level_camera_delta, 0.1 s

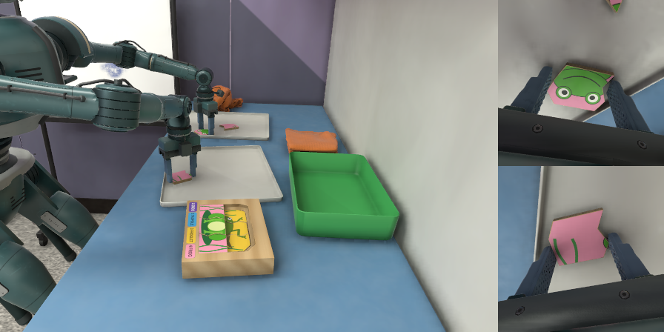R -187 479 971, 0 100 0, 82 0 58, 65. L -159 478 1387, 0 100 0, 60 0 -80, 68. Base. Camera 498, 1 42 91, 100 -3 0

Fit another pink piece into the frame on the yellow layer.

R500500500500500500492 L500500500500500500488 B500500500
